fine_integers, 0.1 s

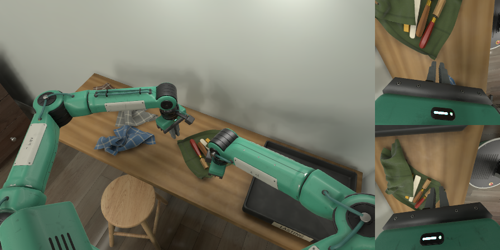R 554 -100 99, 11 6 -99, -98 -16 -11, 10. L 630 107 87, 0 -12 -99, -93 35 -4, 9. Base. Camera 133 -191 927, 53 26 -80, 44 -90 0
55443,-9987,9855,-23076,19585,-625,1018,62964,10736,8727,17423,-25274,1500,865,0,0,0

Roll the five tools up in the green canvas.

55316,-8748,9369,-21747,21273,-336,1018,63045,10062,8134,16851,-25865,1346,933,-1,-4,-1
